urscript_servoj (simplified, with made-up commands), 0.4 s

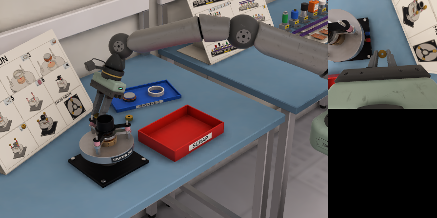R joints 50 63 6 41 17 58 -53, 627 -528 939, 47 -1 -88, -2 -100 0, 24. Torso joints 494. Base. Camera 1445 669 1810, -58 -63 -51, -73 68 -2
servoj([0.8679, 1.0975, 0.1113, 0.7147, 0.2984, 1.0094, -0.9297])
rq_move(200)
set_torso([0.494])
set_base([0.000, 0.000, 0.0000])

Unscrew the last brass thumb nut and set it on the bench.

servoj([0.8921, 1.1744, 0.1408, 0.7227, 0.3037, 0.9539, -1.0236])
rq_move(254)
set_base([0.000, 0.000, 0.0004])
